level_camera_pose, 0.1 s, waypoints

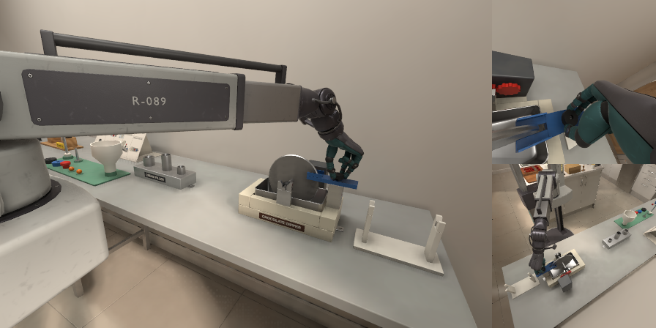R 282 236 647, 0 100 1, 96 0 27, 21, tips 13 28 122, 25 65 123, 6 64 122, -8 29 66, -17 31 57. Base. Camera 416, 1 31 95, 100 -3 0
R570559412500600501596500527021t500500500i500500500m500500500r500500500l500500500 B500500500

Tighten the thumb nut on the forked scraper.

R571559412500600500599500484007t507531486i497484495m500486494r500500497 B500499500
